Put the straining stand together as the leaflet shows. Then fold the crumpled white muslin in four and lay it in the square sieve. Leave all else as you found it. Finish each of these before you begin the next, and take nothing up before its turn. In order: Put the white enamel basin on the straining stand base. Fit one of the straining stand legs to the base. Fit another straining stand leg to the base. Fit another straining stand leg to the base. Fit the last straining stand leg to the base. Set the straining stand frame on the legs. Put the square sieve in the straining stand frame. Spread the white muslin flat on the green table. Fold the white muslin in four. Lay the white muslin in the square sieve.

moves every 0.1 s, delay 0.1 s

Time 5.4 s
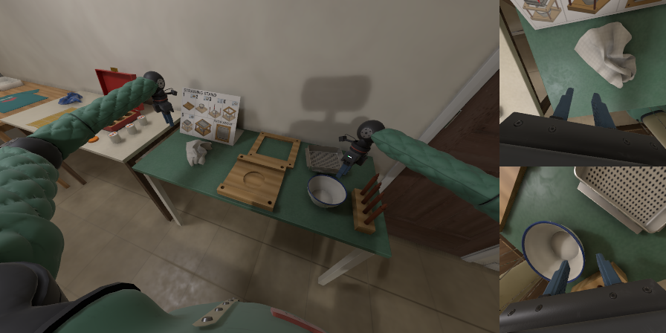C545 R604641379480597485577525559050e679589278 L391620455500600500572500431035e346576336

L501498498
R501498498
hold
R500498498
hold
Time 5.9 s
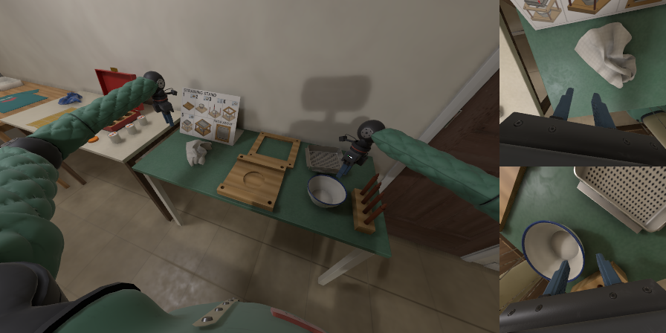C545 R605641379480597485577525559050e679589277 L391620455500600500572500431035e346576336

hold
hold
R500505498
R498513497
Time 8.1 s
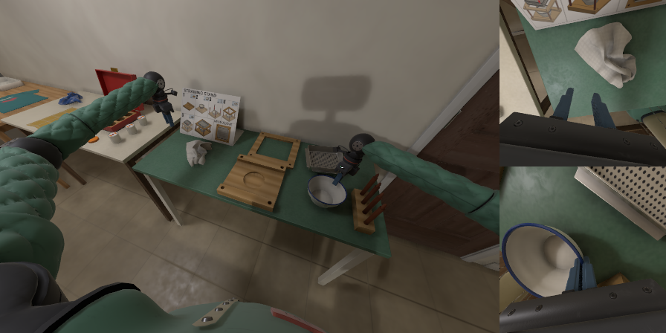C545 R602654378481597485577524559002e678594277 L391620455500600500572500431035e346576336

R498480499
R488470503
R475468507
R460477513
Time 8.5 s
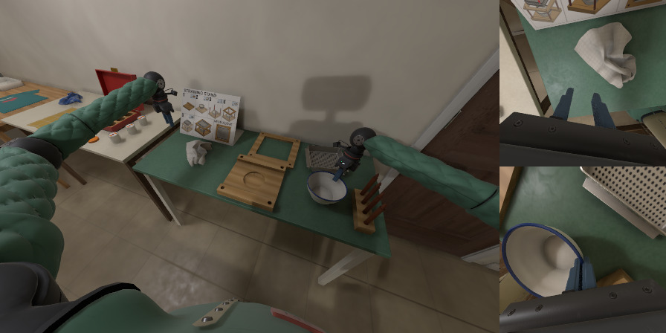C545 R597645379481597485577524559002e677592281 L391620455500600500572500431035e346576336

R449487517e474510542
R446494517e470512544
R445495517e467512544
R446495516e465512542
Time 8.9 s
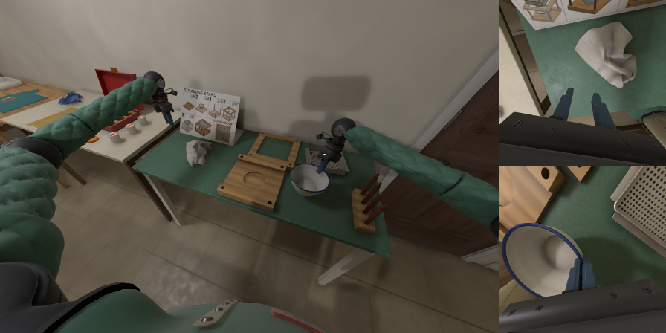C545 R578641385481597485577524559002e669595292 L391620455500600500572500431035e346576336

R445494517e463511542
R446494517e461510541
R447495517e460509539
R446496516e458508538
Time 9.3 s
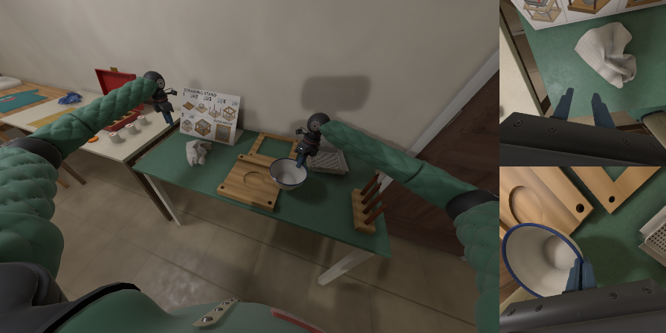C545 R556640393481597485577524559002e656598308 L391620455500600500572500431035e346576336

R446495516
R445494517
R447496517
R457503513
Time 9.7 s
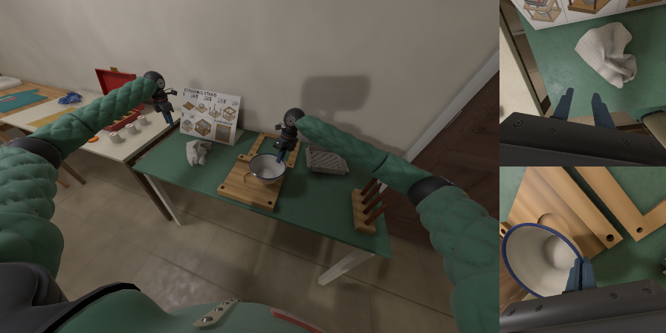C545 R533639400481597485577524559002e639601323 L391620455500600500572500431035e346575336

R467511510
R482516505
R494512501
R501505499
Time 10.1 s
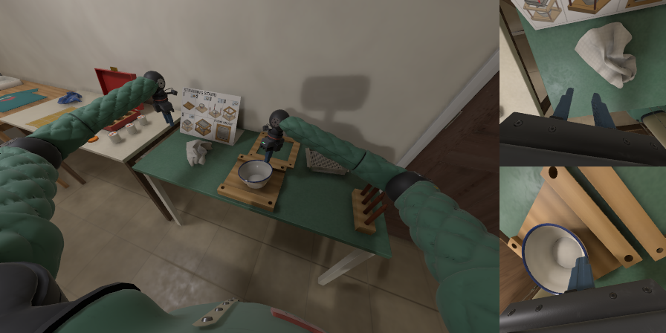C545 R521644404481597485577525559000e628603330 L392620455500600500572500431035e347575335

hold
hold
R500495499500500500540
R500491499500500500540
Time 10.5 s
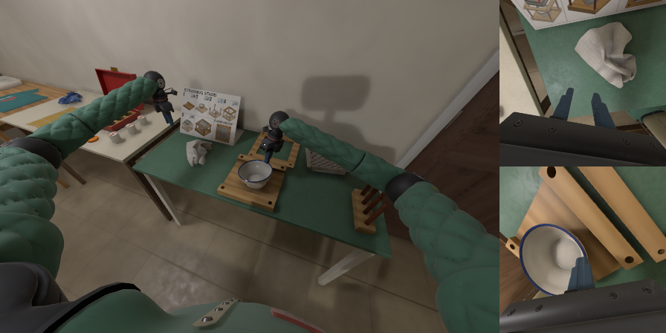C545 R521644404481597485577525559000e627604330 L391620455500600500572500431035e347575336

R501489499500500500540
R501490499500500500531
R501493499
hold
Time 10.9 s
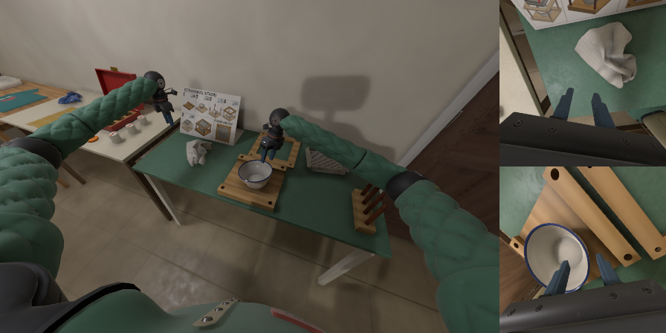C545 R521641404481597485577525559050e628603330 L392620455500600500572500431035e347575336

hold
hold
R502500499499500499500
R503501498497500498500
R504503499495500495500
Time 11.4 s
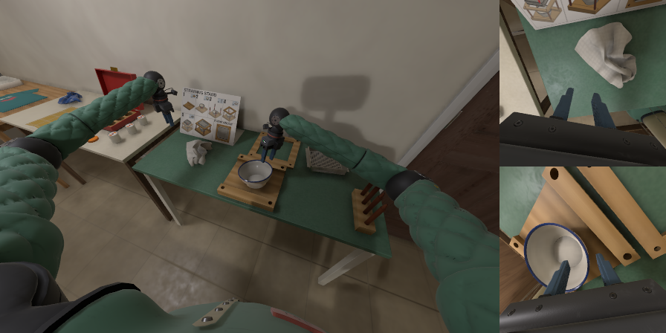C545 R522641404482597483578525558050e627603331 L391620455500600500572500431035e347575336

R505505499493500494500
R504511497494500494500
R503516495495500496500
R501516494
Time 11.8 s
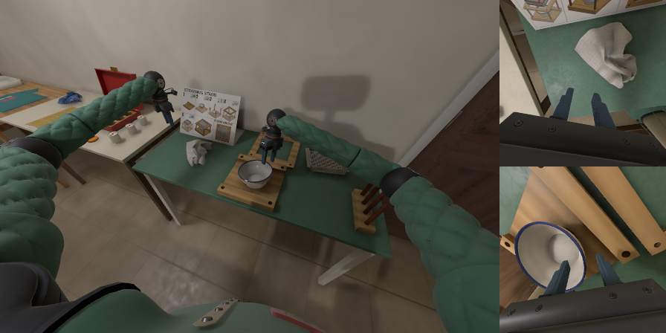C545 R523645403489596475579523556050e624602333 L392620455500600500572500431035e347575336

R500512495
R500506497
hold
hold
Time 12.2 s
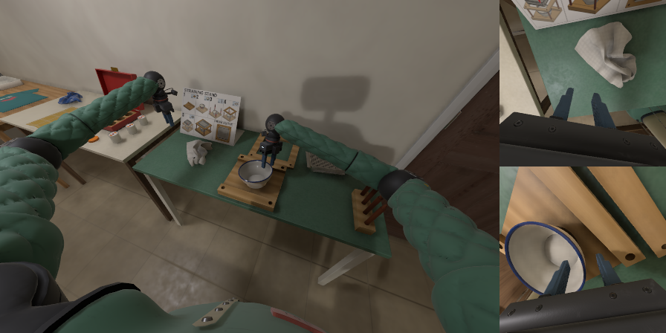C545 R523649403490596474580523556050e624604333 L392620455500600500572500431035e347575336

R501501499500500500460
R501501498500500500460
R500500497500500500460
R500500497499500500475
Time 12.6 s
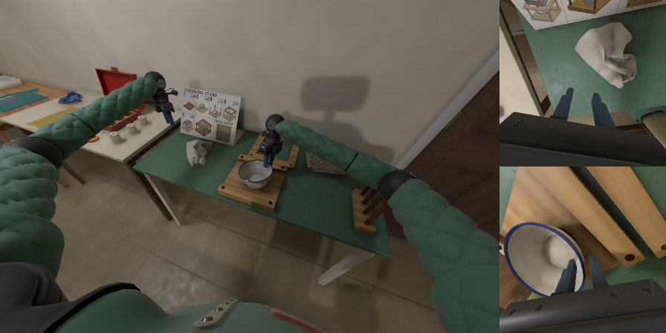C545 R524649403490596474580523556009e624604333 L392621455500600500572500431035e348576337

hold
hold
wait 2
R500495499501500501500
R500490499502500502500
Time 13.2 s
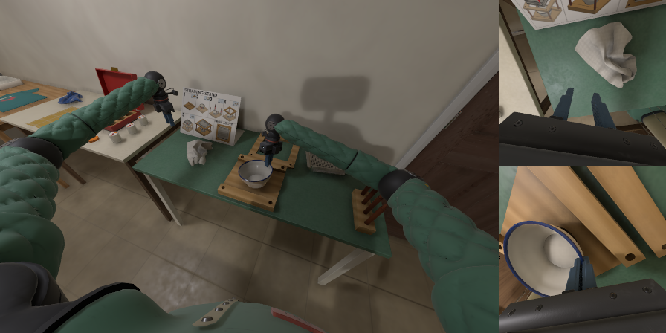C545 R523649403490596474580523556002e624604333 L392620455500600500572500431035e348576337

R499488501504500504500
R497490502507500507500
R496493501507500507500
R498497500506500506500
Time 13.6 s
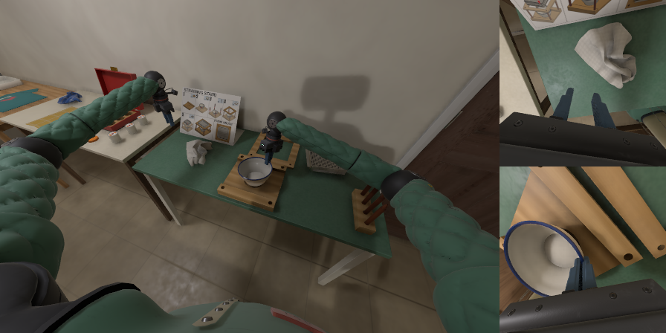C545 R522645404484597482578524558002e627604330 L392620455500600500572500431035e347575336

hold
hold
hold
hold
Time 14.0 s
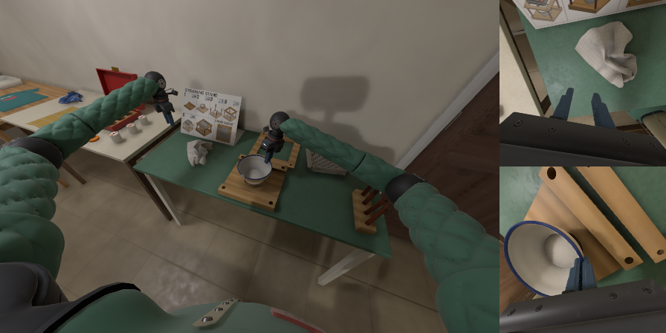C545 R523645405481597486577524559002e629605330 L393621455500600500572500431035e349576337

R502506495499500502500
R503511494 L502497499
R502499499500500501500 L502498499
R501499500
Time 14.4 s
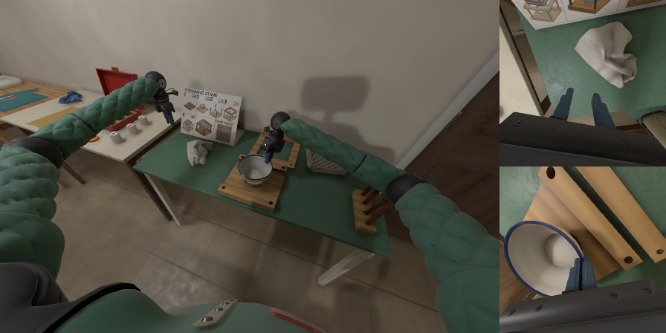C545 R523645405480597486577524559002e630605329 L393621455500600500572500431035e349576337

hold
hold
hold
R500499495
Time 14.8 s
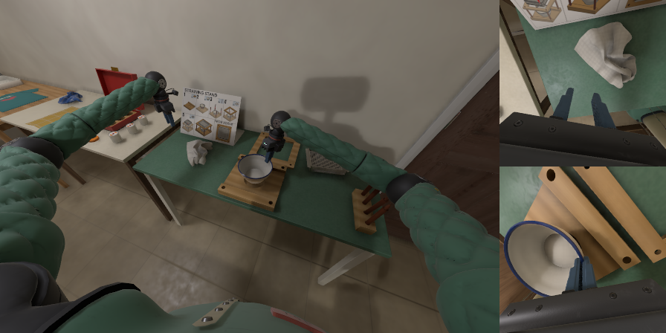C545 R523644406480597487577524559002e629605330 L393621455500600500572500431035e349576337

R500498492498500500500
R501502493
R500508495
R500512497
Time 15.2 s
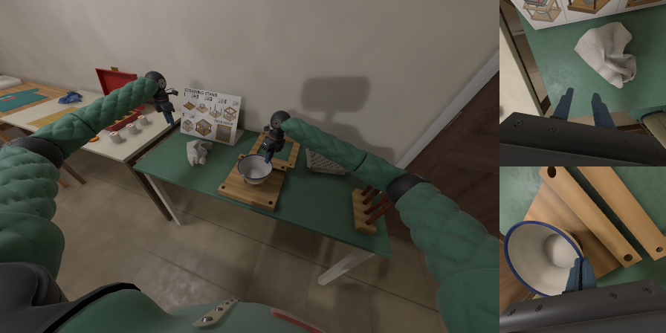C545 R523644404481597486578524558002e629605330 L393620455500600500572500431035e348576337

R500514496
R502499500500500501500
hold
hold
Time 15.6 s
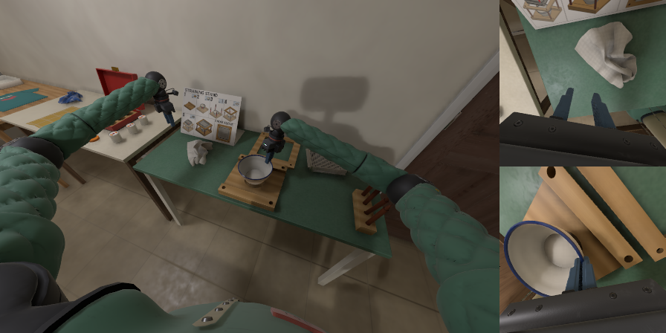C545 R523644405481597487577524559002e630605329 L393621455500600500572500431035e349576337

hold
hold
R501498499
R501498499e496493506
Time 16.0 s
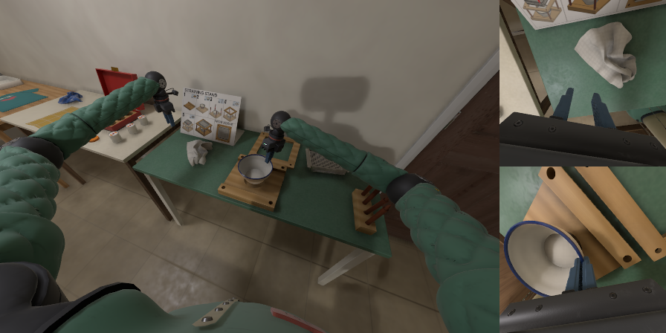C545 R523644405481597487577524559002e630605330 L393621455500600500572500431035e349576337

Re498488507
Re499486507
hold
hold
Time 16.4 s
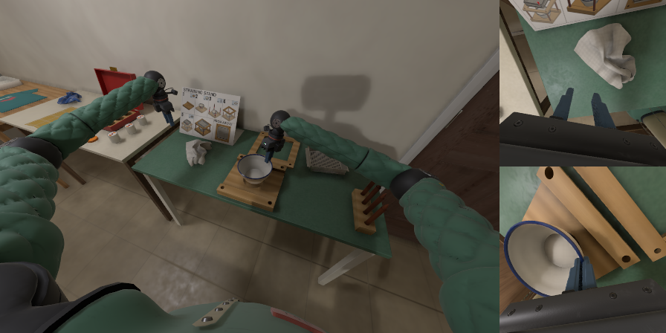C545 R522643404480597486577524559002e629600330 L391620454500600500572500431035e346575335

hold
hold
R501498499
hold
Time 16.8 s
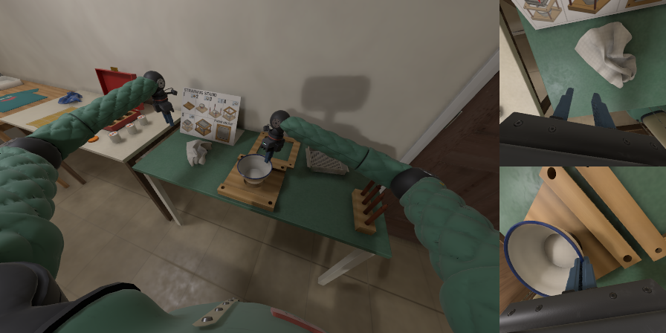C545 R522643404481597486577524559002e630600330 L392620455500600500572500431035e347575336

hold
hold
hold
R501499499
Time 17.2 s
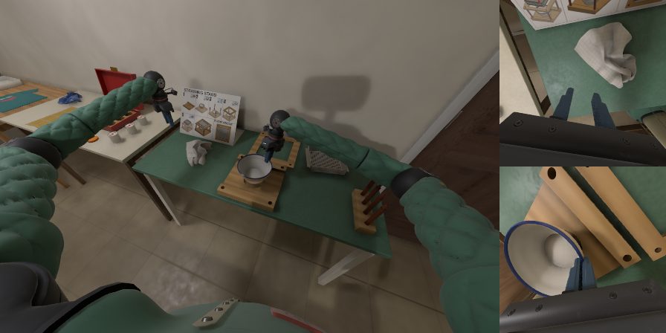C545 R522643404481597486577524559002e630600330 L391620455500600500572500431035e347575336

hold
R501498498
R500496496500500501500
R500500496
R500505497
R500510498
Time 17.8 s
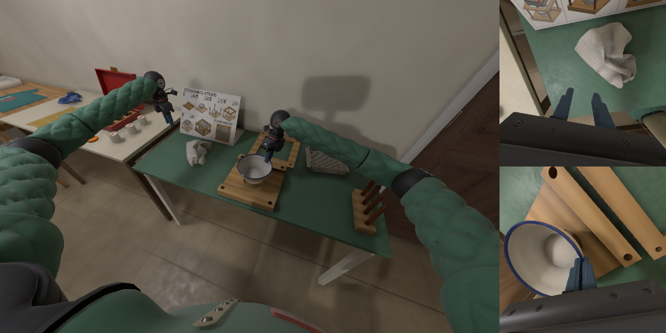C545 R522643403480597486577524559002e630600330 L392620455500600500572500431035e347575336

R500510499
R501510499
R501509499
R501509499
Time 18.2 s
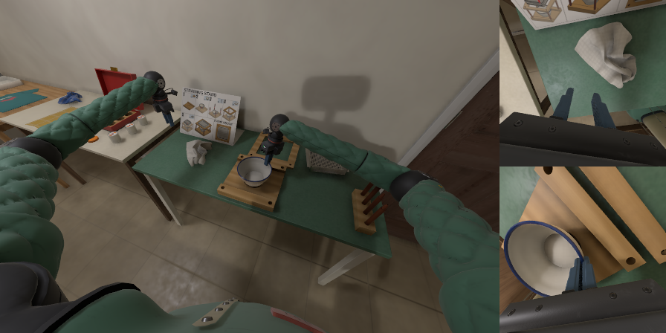C545 R522648403480597486577524559002e630602329 L391620455500600500572500431035e347575336

R501508499
R501505499
hold
hold
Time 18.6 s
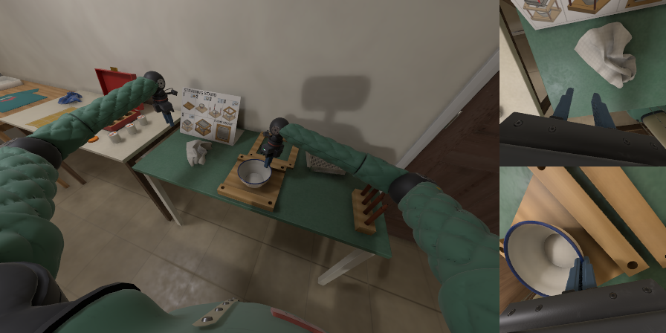C545 R522651403480597486577524559002e630604328 L392620455500600500572500431035e347575336

R500502499
R500504499
R500505498
hold
hold
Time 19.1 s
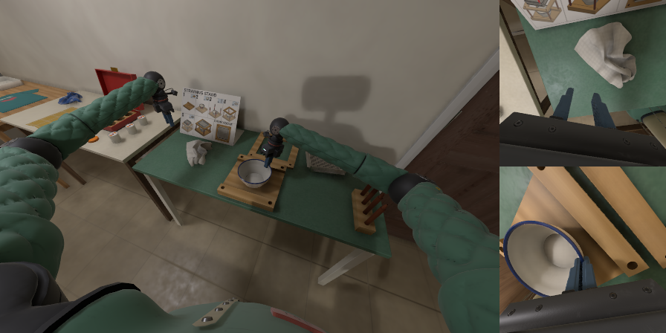C545 R522651404480597486577525559002e629604329 L391620455500600500572500431035e347576336

R500505498500500500532
hold
hold
hold
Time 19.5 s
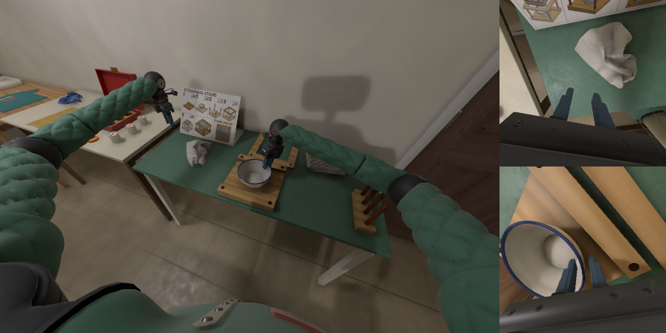C545 R522653403480597486577525559034e629605328 L392621455500600500572500431035e347576336

hold
hold
R501494500
R503486501
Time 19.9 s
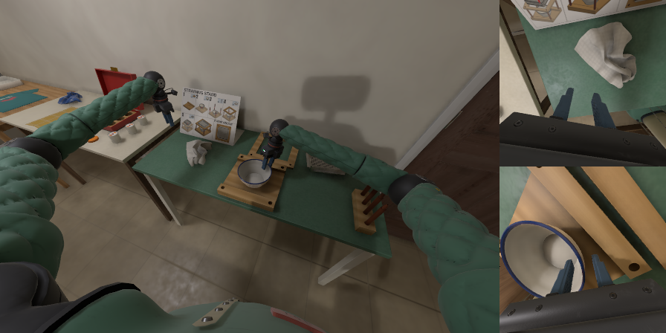C545 R522653403480597486577525559034e629605328 L392620455500600500572500431035e347575336

R505473501
R509458500
R520456493501502499510e513479501
R536463484501504498500
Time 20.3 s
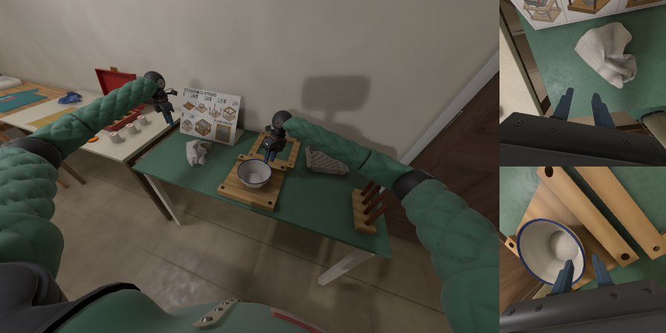C545 R526638403480597487578524558034e634598328 L392621455500600500572500431035e347575335

R550476475501505497500 L501497498
R556482472501505497500
R557485472501506496500
R556486472501506496500
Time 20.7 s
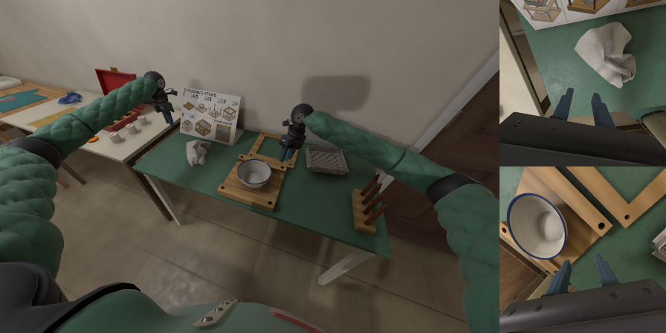C545 R544631394483598490582520553044e647594320 L391620455500600500572500431035e346576336

R555486472501506496500e538487465
R555487472501506497500e537485463
R557486472501506497500
R556486472501506496500
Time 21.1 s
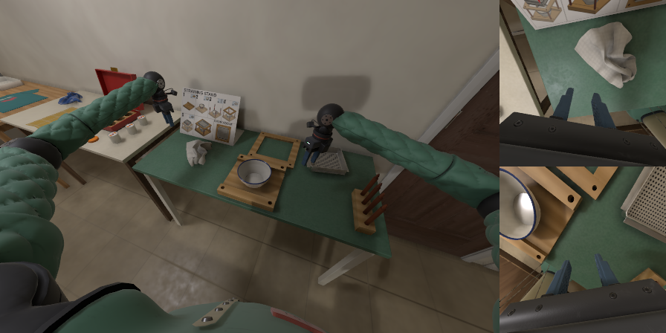C545 R570625382488599494588514545044e668586299 L391620455500600500572500431035e346576336

R557486471501506496500
R556487471501505497500
R556487472501506497500
R556486472501506496500
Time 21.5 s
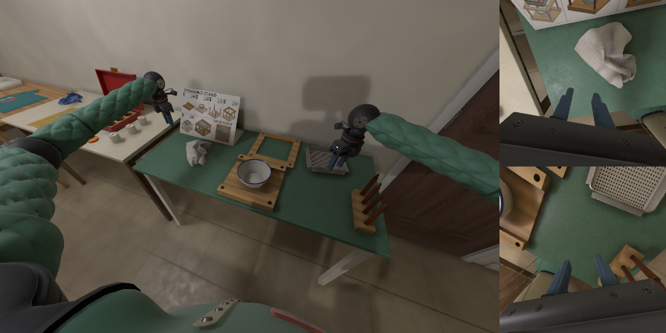C545 R590620372492600496592509539044e679581284 L391620455500600500572500431035e346576336

R557486471501506496500e523478453
R556486471501506496500
R554489473501506497500
R550496474501505497500
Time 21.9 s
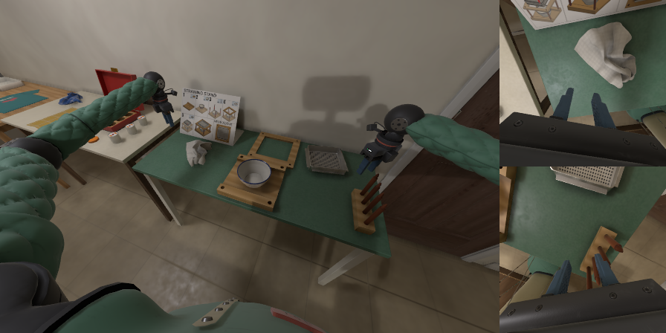C545 R616615359497600499596503529044e691570257 L391620455500600500572500431035e346576337

R539505480501504497500
R522513489
R506514497
R501507499
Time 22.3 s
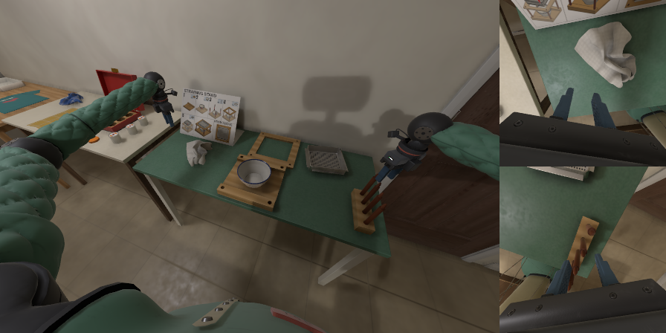C545 R626618354500600500597500526044e693567247 L391620456500600500572500431035e346576337

hold
hold
hold
hold
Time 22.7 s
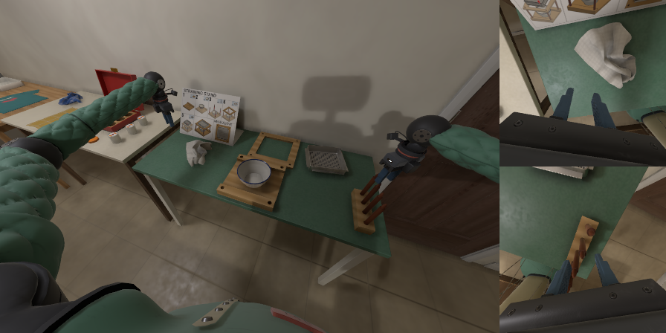C545 R626619354500600500597500526044e693567246 L391620455500600500572500431035e346576337

R500505499
R499512499
R499523499
R500530499
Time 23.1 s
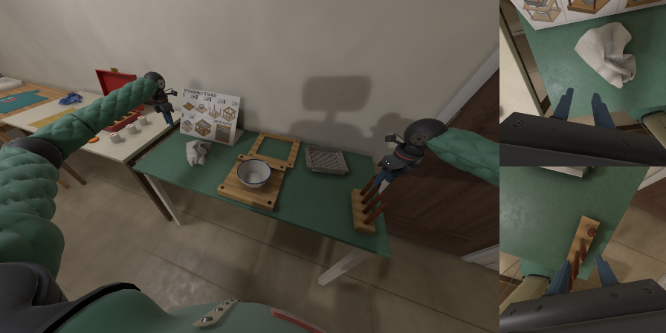C545 R626623354500600500597500526044e693568246 L391620455500600500572500431035e346576337

R500534499
R500533498
R499526499e497508509
R500517499
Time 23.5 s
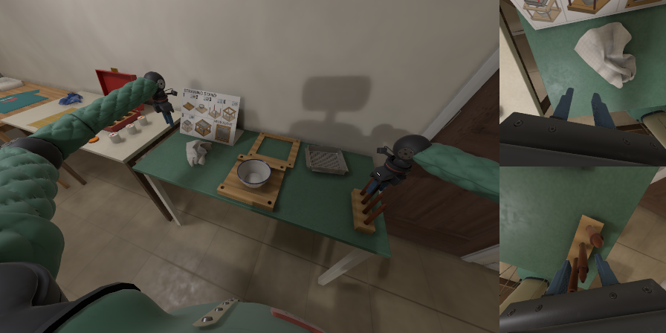C545 R626637354500600500597500526044e693571246 L391620455500600500572500431035e346576337

R500508499
hold
hold
R500498499500500500460
R500499500500500500460
